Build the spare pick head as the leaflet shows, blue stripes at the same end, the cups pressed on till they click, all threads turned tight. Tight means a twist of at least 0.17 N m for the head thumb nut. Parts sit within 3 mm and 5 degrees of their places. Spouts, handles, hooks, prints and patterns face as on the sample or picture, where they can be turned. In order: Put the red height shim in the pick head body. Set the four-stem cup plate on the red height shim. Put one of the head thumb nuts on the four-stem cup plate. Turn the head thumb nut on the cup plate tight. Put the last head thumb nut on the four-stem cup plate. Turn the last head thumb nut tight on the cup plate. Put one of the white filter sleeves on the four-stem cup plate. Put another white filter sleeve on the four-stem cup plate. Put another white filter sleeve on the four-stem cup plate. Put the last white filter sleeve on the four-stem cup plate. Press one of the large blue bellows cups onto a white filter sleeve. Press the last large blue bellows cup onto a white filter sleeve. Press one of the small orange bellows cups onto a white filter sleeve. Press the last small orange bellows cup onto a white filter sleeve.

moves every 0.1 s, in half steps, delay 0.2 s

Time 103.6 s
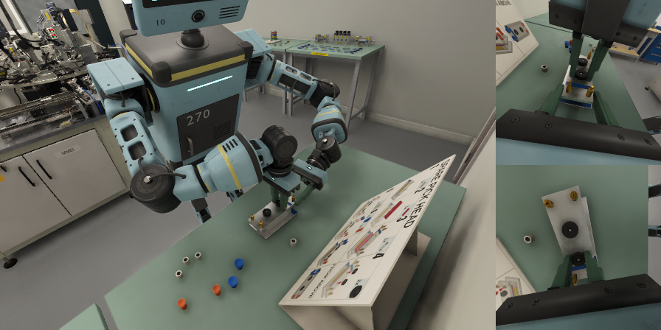C537 R511631372500600499438500578024e438589350 L518634379431538438434500575054e569593486

R501500502500450500510
R501500502500402500508
R500500500500384500500
R499500498500384500500
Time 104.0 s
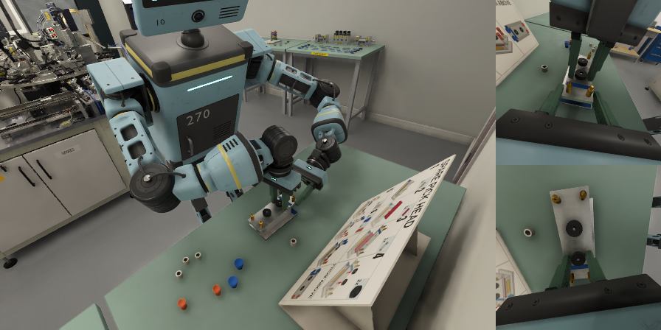C537 R511631372500600499414500551032e438587349 L518634379431538438433500575054e569593486

R499500498498384501500
R500500500498384501500
R500500500500384500500
R500500500501384502500
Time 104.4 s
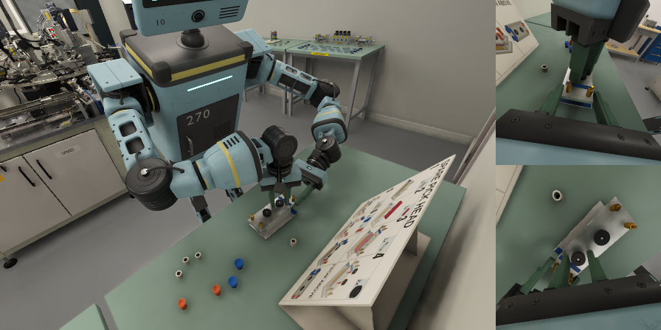C537 R511631372500600499406500466032e438582348 L518634379431538438433500575054e569593486

R500500500501382502500
R498500501500382500500
R499500498500384500500
R500500500500384500500
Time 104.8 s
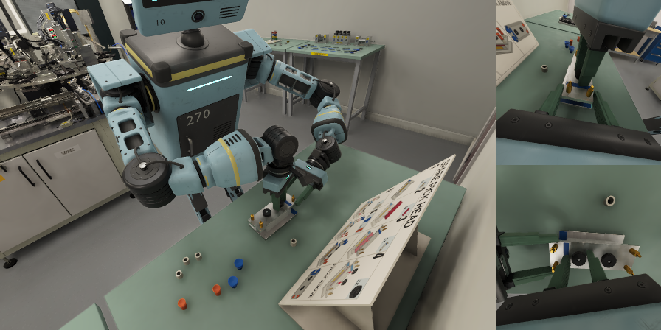C537 R511631372500600499467499406032e438578346 L518634379431538438433500575054e569593486

R501498502500384500500
R500500500500384500500
R500500500501382502500
R499500498500384500500
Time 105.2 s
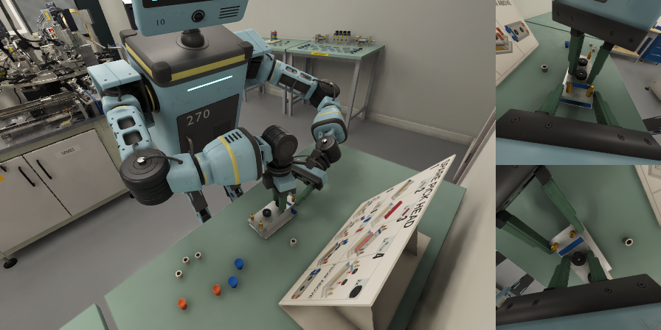C537 R511631372500600499551499414032e438575346 L518634379431538438433500575054e569593486

R500500500500384500500
R500500500500384500500
R500500500500384500500
R500500500500384500500
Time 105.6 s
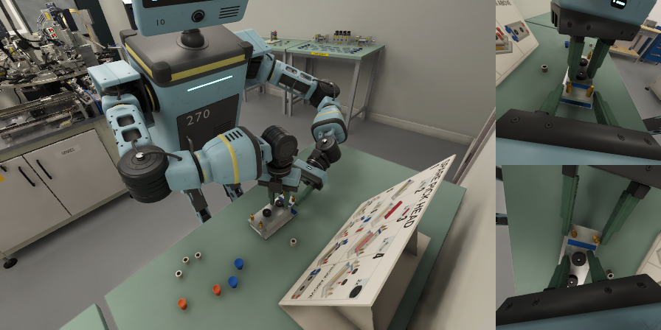C537 R511631372500600499600500496032e439573345 L518634379431538438433500575054e569593486

R500500500501382502500
R500500500500382503500
R500500500500384500500
R500500500500384500500
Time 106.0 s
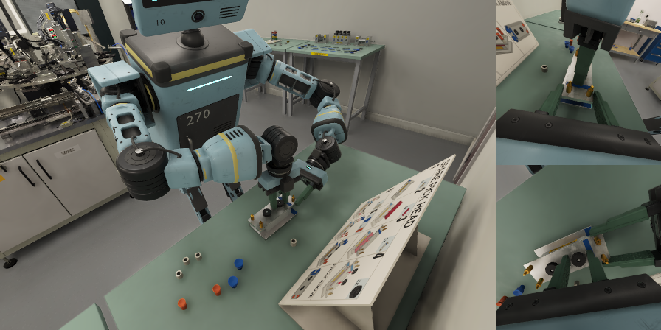C537 R511631372500600499574501567032e439571345 L518634379431538438433500575054e569593486

R499500498500384500500
R500500500500392500500
R500500500500432500500
R501500502500476500500
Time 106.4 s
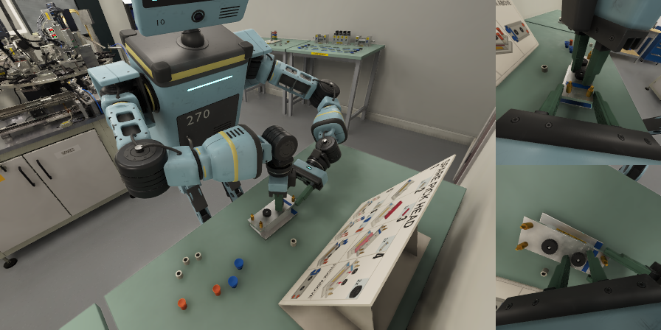C537 R511631371500600499498501600032e439569345 L518634379431538438433500575054e569593486

hold
R500500500
R500500500500508500468
R500500500500548500500
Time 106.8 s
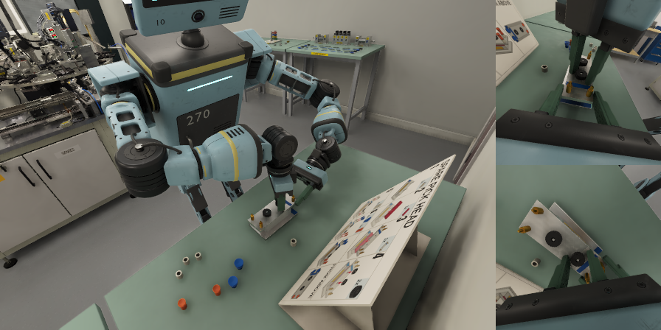C537 R511631372500600499487501599032e439569345 L518634379431538438433500575054e569593486

R500500500500592500500
R498500501500614500500
R498500501500618500500
R500500500500616500500
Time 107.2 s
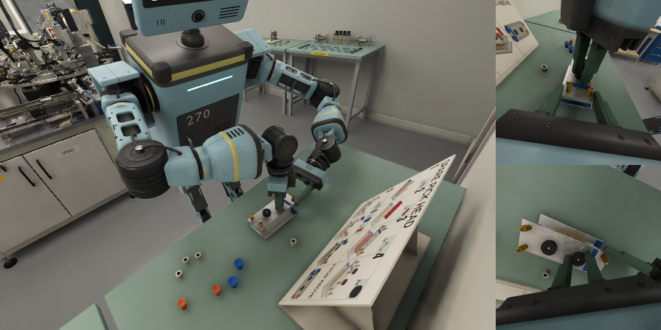C537 R511631372500600499544501590024e439570345 L518634379431538438434500575054e569593486

R500500500500616500500
R500500500500616500500
R500500500499616498500e500502500
R500500500499618498500
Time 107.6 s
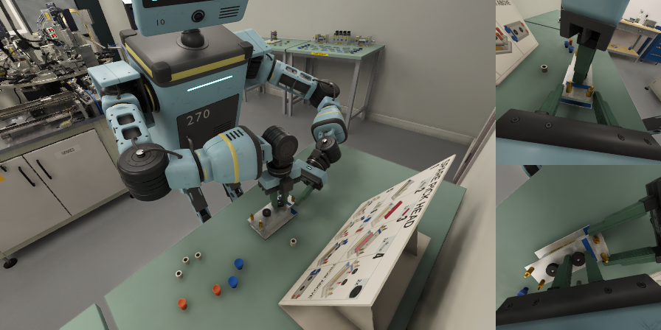C537 R511631372500600500597500524024e439573345 L518634379431538439434500575054e569593486

R500500500499618498500
R500500500499616498500
R500500500499616498500
R500500500499616498500
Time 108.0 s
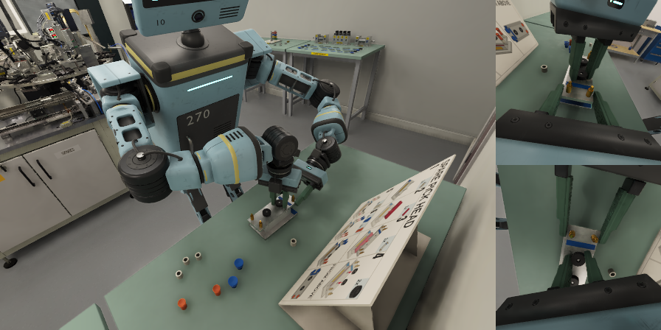C537 R511631372500600500573500432024e439574346 L518633379431538438434500575054e569593486

R500500500499616498500
R500500500499618498500
R500500500499618498500
R500500500499616498500
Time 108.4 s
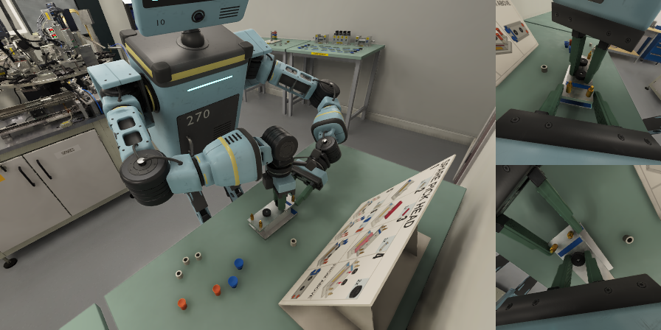C537 R511631372500600500504500400024e438577346 L518633379431538438434500575054e569593486

R500500500498618501500
R500500500498616501500
R500500500497616500500
R500500500497618500500
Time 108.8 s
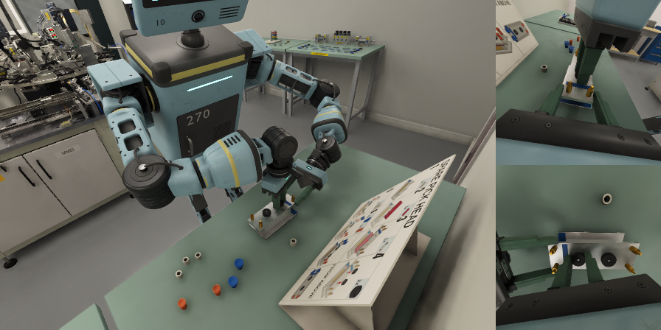C537 R511631371500600500426500433024e438581347 L518634379431538438434500575054e569593486

R500500500498618501500
R500498500500618500500
R500498500500612500500
R500500500500490500500 L500500500500500500500
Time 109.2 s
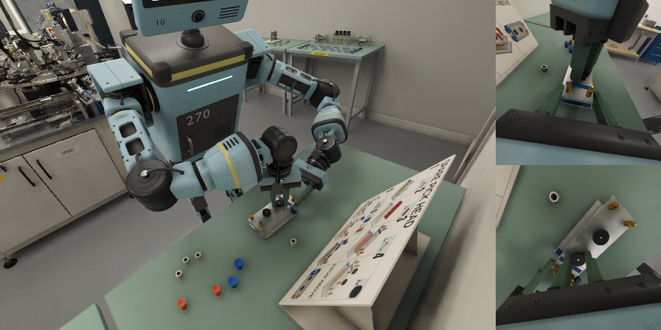C537 R511631372500600499401500514024e438585348 L518634379430537439434500575054e569594486

hold
hold
hold
hold
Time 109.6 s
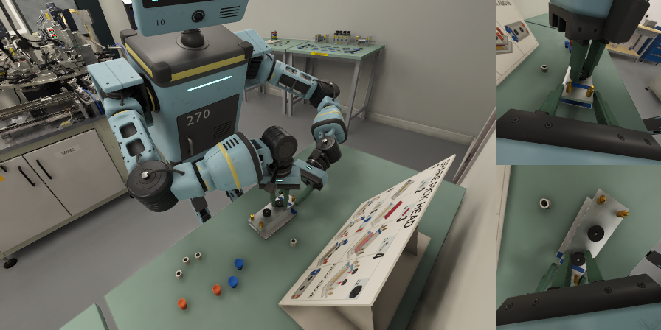C537 R511631371500600499401500510024e438585348 L518634379431537438434500575054e569593486

R498500501500534500500
R500500500500562500500
R500500500500548500500
R500500500500520500500
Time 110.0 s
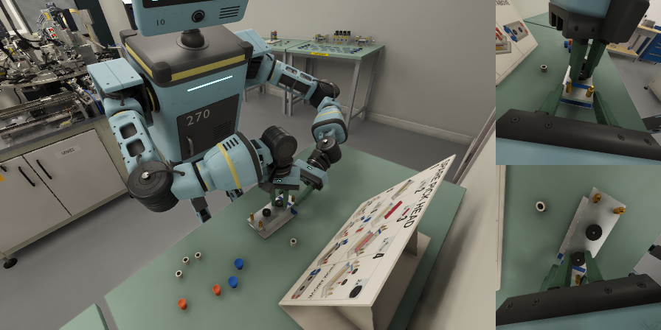C537 R511631372500600499405500532024e438586349 L518634379430537439435500576054e569594486

hold
hold
R500500500500502500510 L500500500500498500510
hold
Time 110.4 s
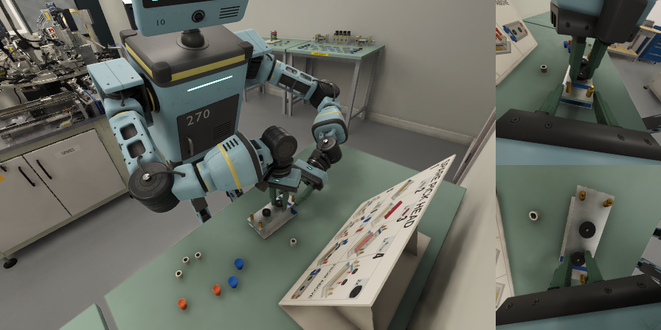C537 R511631372500600499408500539024e438587349 L518634379430537439435500576054e569594486

hold
hold
R500498500 L503498503
R500486500 L519490515
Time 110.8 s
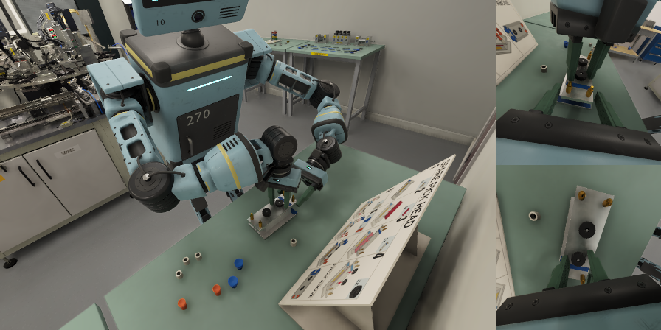C537 R511631372500600499408500540034e438587349 L518634379430537439434500575064e569594486

R500476500 L532482528
R500482500 L524486521
R500494500
L500500500
